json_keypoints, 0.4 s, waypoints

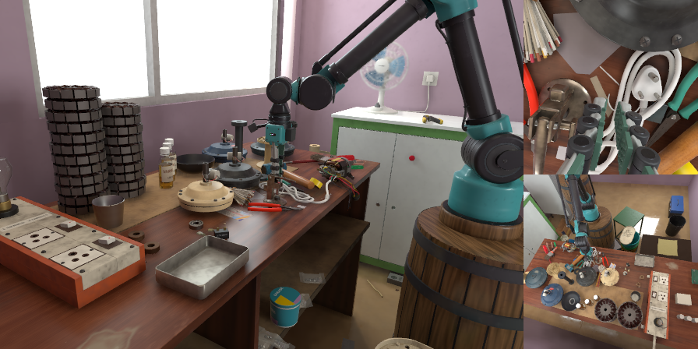R 720 -294 818, 0 -1 -100, -65 -76 1, 11. Camera 1030 716 1152, -24 -92 -30, -97 24 4
{"arm": {"points": [720.6, -293.0, 938.4, 730.1, -281.9, 818.3, 710.1, -305.6, 818.6]}}

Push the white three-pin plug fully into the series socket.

{"arm": {"points": [724.3, -290.6, 916.9, 733.2, -278.9, 796.8, 714.2, -303.5, 797.1]}}
